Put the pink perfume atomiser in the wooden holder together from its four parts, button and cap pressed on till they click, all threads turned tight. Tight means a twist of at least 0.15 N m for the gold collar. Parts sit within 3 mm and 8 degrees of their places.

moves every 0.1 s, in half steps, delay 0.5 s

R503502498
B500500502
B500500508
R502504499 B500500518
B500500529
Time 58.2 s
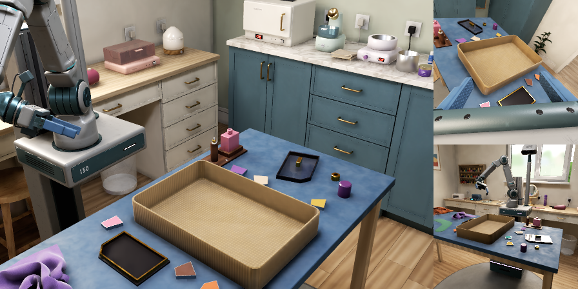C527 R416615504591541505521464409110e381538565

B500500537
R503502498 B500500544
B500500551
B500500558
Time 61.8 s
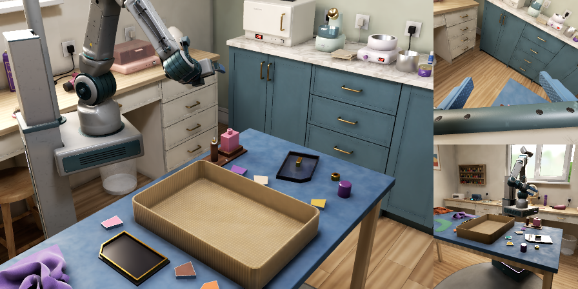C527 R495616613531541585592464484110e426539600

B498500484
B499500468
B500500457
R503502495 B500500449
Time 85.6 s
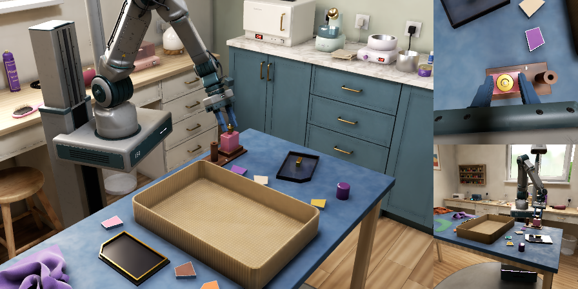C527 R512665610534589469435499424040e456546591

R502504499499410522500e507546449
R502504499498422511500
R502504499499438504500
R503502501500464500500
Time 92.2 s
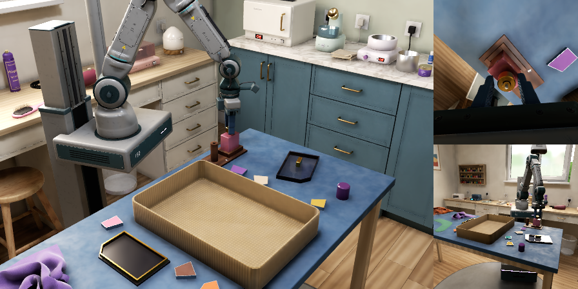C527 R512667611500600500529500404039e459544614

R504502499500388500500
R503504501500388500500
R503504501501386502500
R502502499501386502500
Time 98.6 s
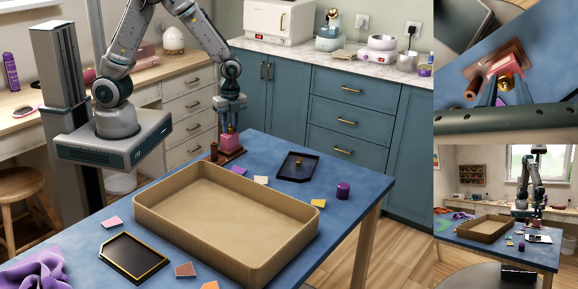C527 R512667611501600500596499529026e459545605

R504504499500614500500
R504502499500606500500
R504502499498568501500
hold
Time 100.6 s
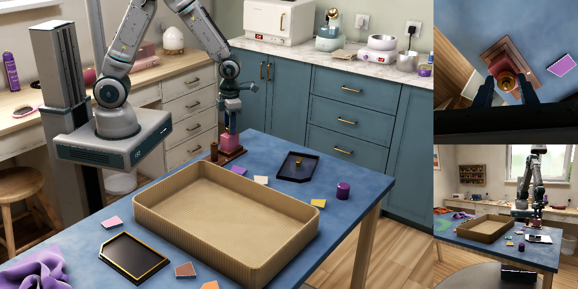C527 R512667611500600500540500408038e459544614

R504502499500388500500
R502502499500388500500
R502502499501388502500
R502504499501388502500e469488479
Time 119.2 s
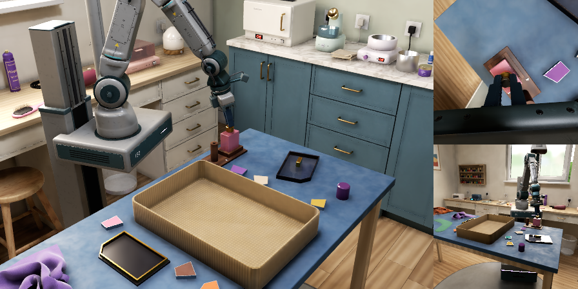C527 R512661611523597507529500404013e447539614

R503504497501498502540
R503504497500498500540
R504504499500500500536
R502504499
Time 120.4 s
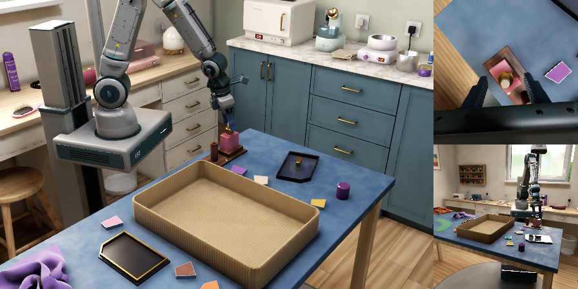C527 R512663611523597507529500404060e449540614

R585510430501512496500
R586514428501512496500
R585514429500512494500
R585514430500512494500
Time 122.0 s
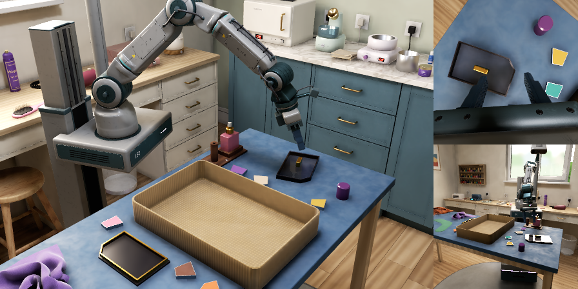C527 R568657565535594500502499400060e484564599

R567554450500508494500
R541560468
R522544485
R512522493
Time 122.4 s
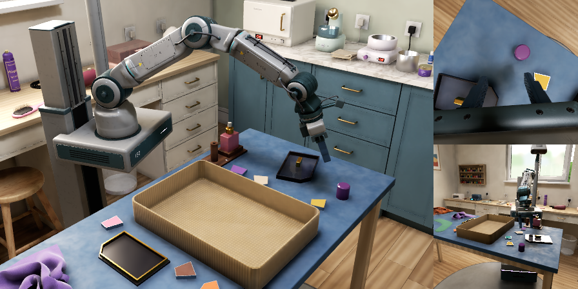C527 R586659551539592497494499400060e495581591

hold
hold
hold
hold
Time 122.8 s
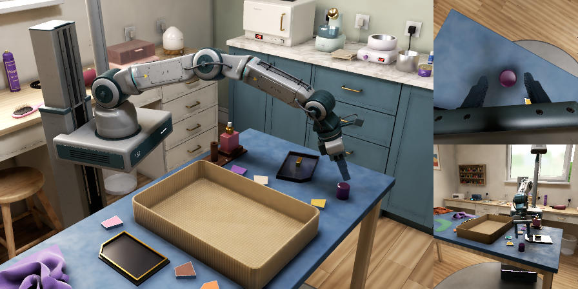C527 R598670541542591495488500401060e502602583

hold
R509504497
hold
hold
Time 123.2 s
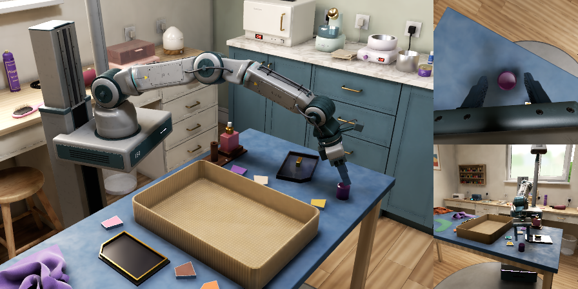C527 R598672540542590495488500401060e502604583

hold
R507528495
R506554493
R506562493
R508544493
R509524495
hold
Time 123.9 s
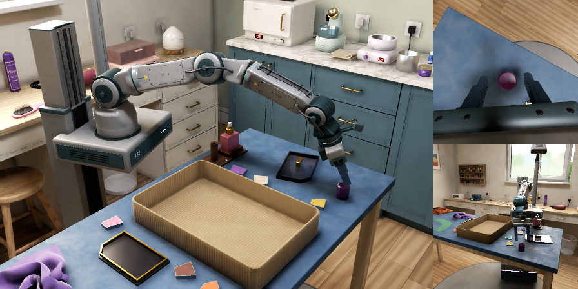C527 R598672541542590495488500401060e502604583

R509504497
hold
R509502497500500500460
R509502495500500500460
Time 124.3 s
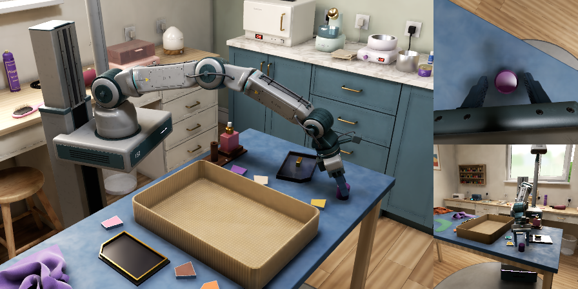C527 R598682540542590495488500401060e503608582

R509502495500500500460
R509504495500500500490
R509498495500500500490
R509472495501498502490
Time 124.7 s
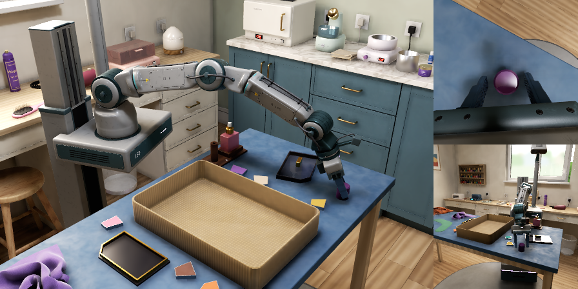C527 R598683540542590495488500401060e503609582

R506440498501496502500
R490420508501492502500
R472420521501490502500
R449438540501488502500
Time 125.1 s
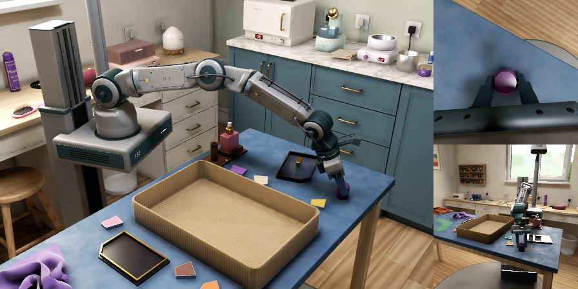C527 R598683540543590495488500401037e503609582

R429462556501488502500
R419478564501488502500
R415484563501488502500
R414486561501490504500e410382529
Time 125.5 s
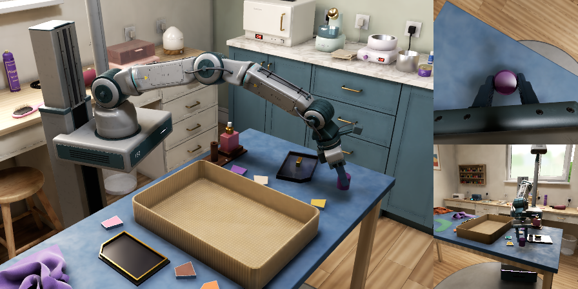C527 R597672541542591496491500400037e501601583

R415486563501490504500e408394527
R415486563501488502500
R415486563501488502500
R416484563503490501500
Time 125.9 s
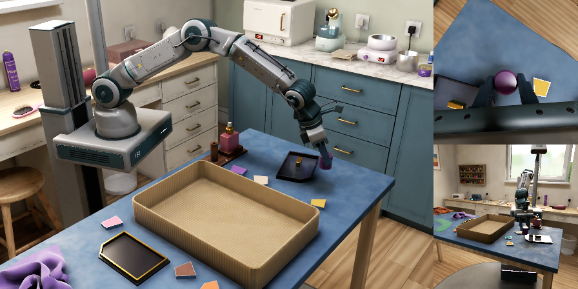C527 R582662552543591500500500400037e492577590

R416484563503490501500
R416484563501488502500
R415484563501488502500
R416484563501490502500
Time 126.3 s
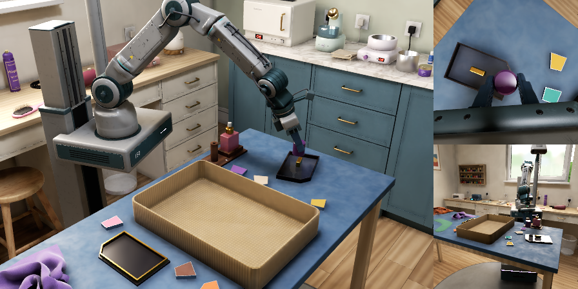C527 R564658566542591503508499400037e478560595

R416484563503490501500
R415488565503488501500
R415494565501488502500
R415502565500488500500
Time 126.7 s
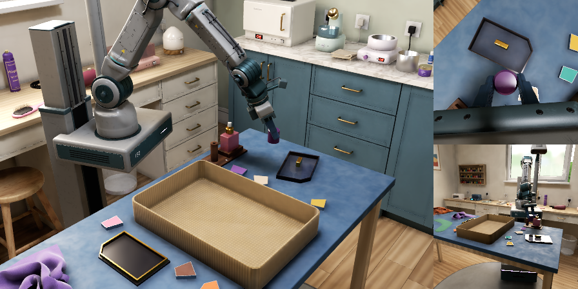C527 R547654578542591506515500401037e463547600

R419508564500488500500
R432512553503492501500
R451510539503494501500
R475508520
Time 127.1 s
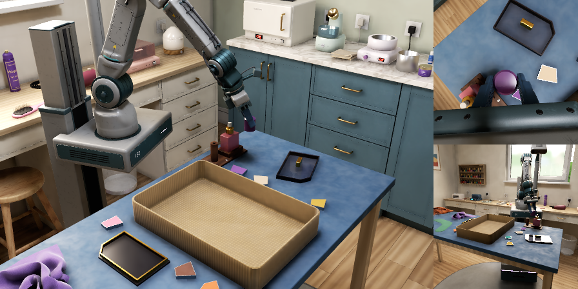C527 R526650593541591510524500403037e446539605

R493504505500498500500
hold
hold
hold
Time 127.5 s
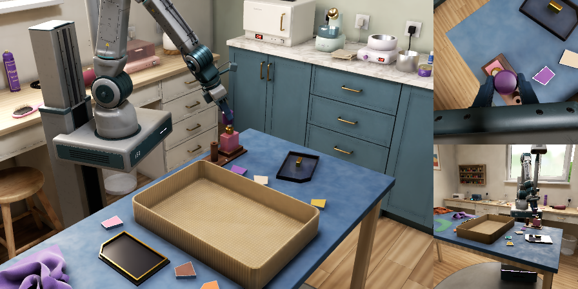C527 R509650606540591513532500405037e432535610

hold
R526508507
R546514515
R543532512
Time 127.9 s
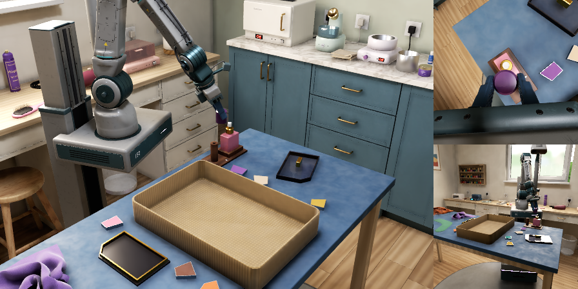C527 R505651609540591514533500406037e429535611

R524542506
R509540501
R504532501
R504528499
R504530501
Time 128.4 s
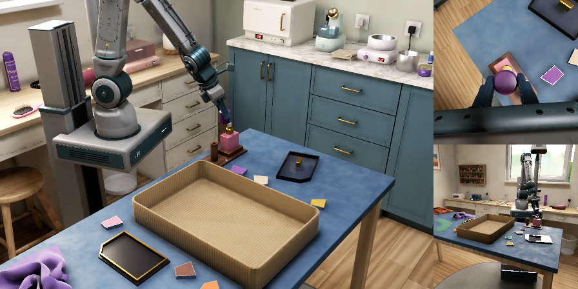C527 R510652610540591514533500406037e434536610

R504530501
R508538504
R508540504
hold
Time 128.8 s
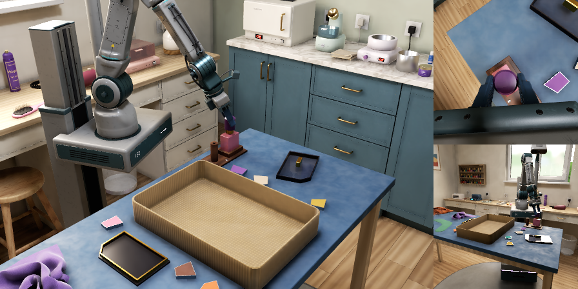C527 R512659611540591514533500406037e442538608

R508504499501500502500
hold
hold
hold
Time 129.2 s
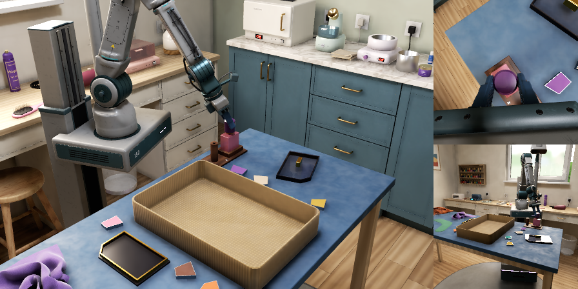C527 R513661611542590514533499406037e444538606

hold
R504500499
hold
R502498499
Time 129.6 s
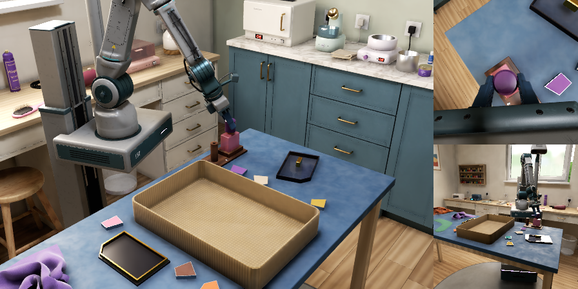C527 R513661611542590515533500406037e444539606

R501494502
R501492502
R502494499
hold
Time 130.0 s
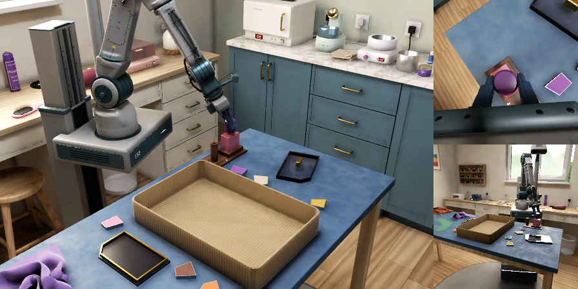C527 R513661611542590515533500406037e444539606

hold
hold
R502508499
R502514499
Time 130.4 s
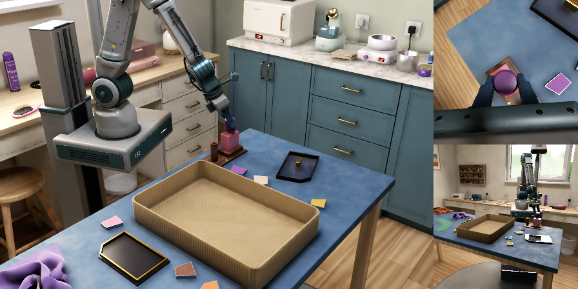C527 R513660611542590514533500406037e443538607

R502512499
hold
hold
R504506499499500503525
hold
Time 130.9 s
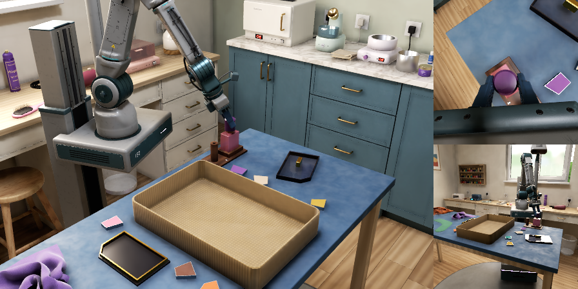C527 R513661611542590515533500406037e443538607

hold
R502500499
R503494501
R503468501
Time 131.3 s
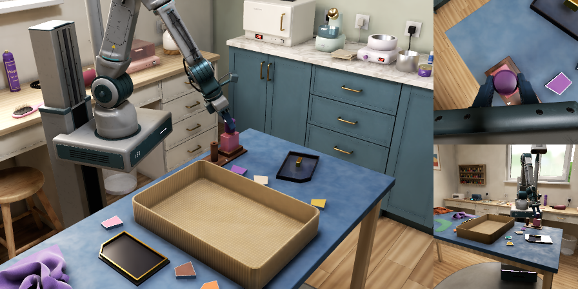C527 R513661611542589515533500406037e444538606

R499438498
R487412494
R477404489500500500500
R476416487
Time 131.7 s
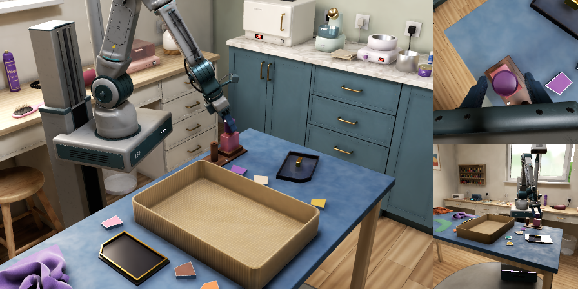C527 R513662611542590514533500406062e444539606

R481438490
R492470495
R499492498
hold
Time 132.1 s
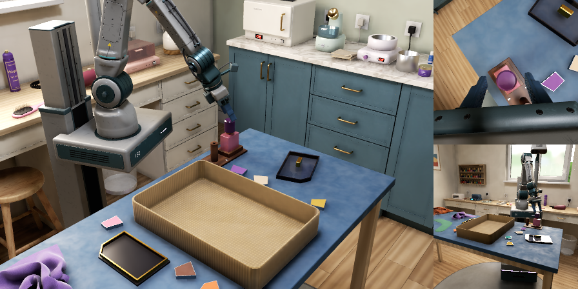C527 R512650611542590514533500406062e433535611

hold
hold
hold
hold
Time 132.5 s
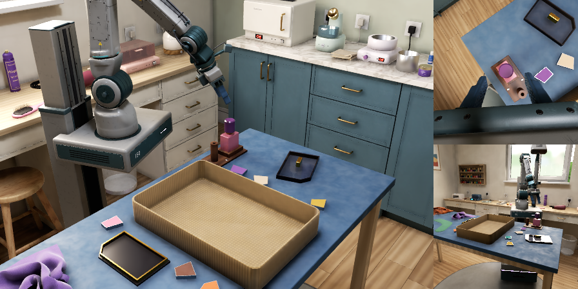C527 R507636609542590514533499406062e418534613

hold
hold
hold
hold
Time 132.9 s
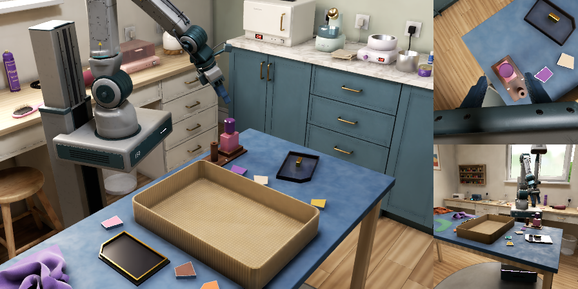C527 R507636609542590514533500406062e418534614

hold
hold
hold
hold
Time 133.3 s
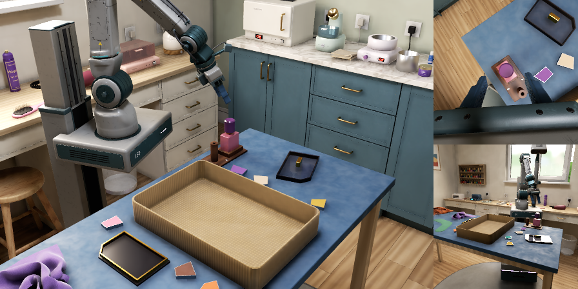C527 R507636609542590514533500406062e418534614

done
